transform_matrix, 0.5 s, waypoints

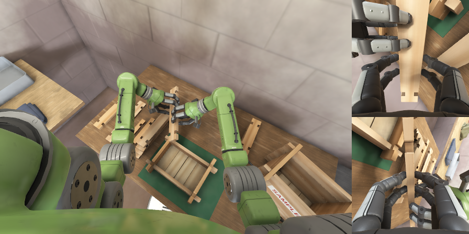R 463 98 152, -14 69 -71, -15 69 71, 11, tips 18 -13 147, 18 14 147, -18 15 146, -18 -12 147. L 527 129 148, 14 -69 -71, -15 69 -71, 48, tips 19 32 146, 18 -31 146, -18 -31 146, -18 32 146. Base. Head 13 60. Camera 98 16 828, 48 11 -87, 22 -97 0
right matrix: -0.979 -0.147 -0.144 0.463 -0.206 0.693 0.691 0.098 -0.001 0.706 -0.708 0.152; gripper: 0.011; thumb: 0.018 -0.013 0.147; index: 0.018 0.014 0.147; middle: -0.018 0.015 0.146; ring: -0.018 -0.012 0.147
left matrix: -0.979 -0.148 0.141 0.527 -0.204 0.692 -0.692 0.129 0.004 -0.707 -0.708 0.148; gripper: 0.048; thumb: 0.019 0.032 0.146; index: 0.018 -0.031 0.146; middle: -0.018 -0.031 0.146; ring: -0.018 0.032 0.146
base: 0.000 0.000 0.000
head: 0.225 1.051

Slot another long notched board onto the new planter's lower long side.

right matrix: -0.965 -0.198 -0.172 0.455 -0.262 0.712 0.651 0.090 -0.006 0.673 -0.739 0.152; gripper: 0.000; thumb: 0.018 0.020 0.126; index: 0.018 -0.031 0.114; middle: -0.018 -0.028 0.116; ring: -0.018 0.031 0.115
left matrix: -0.982 -0.134 0.132 0.522 -0.188 0.707 -0.682 0.156 -0.002 -0.694 -0.720 0.167; gripper: 0.060; thumb: 0.019 0.038 0.146; index: 0.018 -0.038 0.146; middle: -0.018 -0.038 0.146; ring: -0.018 0.038 0.146
